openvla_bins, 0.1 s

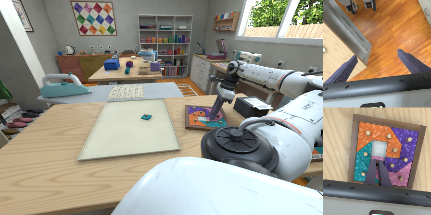R 268 46 684, -21 83 52, 15 -50 85, 9. L -460 97 -60, 0 87 50, -37 46 -80, 128. Base. Head -68 30. Camera 417, 0 -87 -50

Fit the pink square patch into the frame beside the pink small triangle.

128 128 128 128 128 128 53 128 128 128 128 128 128 255 128 128 128 128 128
